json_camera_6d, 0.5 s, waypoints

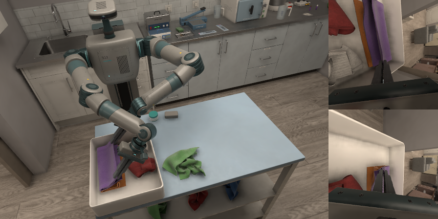R -216 301 957, -55 79 27, -80 -41 -44, 5. L -269 168 1113, -59 71 39, -77 -33 -55, 4. Base. Camera 1761, -7 -75 -66
{"right": {"position": [-0.216, 0.301, 0.957], "rotation": [0.235, 0.454, -0.859, -0.802, -0.409, -0.435], "gripper": 0.005}, "left": {"position": [-0.269, 0.168, 1.113], "rotation": [0.255, 0.623, -0.740, -0.768, -0.335, -0.546], "gripper": 0.004}, "base": [0.000, 0.000, 0.000]}

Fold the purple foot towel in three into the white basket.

{"right": {"position": [-0.203, 0.313, 0.972], "rotation": [0.236, 0.435, -0.869, -0.771, -0.461, -0.440], "gripper": 0.006}, "left": {"position": [-0.257, 0.182, 1.130], "rotation": [0.255, 0.622, -0.740, -0.733, -0.375, -0.568], "gripper": 0.000}, "base": [0.000, 0.000, 0.000]}
